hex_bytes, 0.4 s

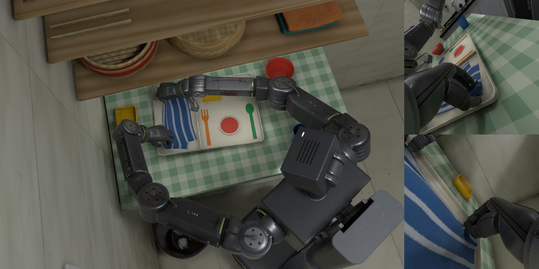R -243 1471 724, -32 91 26, -95 -29 -13, 0, tips 12 34 105, 19 42 106, 4 42 106, -11 38 102, -23 40 92. L -235 1474 536, 5 100 1, -96 5 -28, 21, tips 13 -23 104, 18 -57 105, 3 -57 105, -11 -57 102, -24 -58 92. Base. Camera 2277, -6 93 36, 100 6 0

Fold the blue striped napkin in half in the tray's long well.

7FE7FD7FF800800800FFF80080080080080080080080080080080080080080080080480880580D80F817B5F7F880D8047F980F805800800800800800800800800800800800800
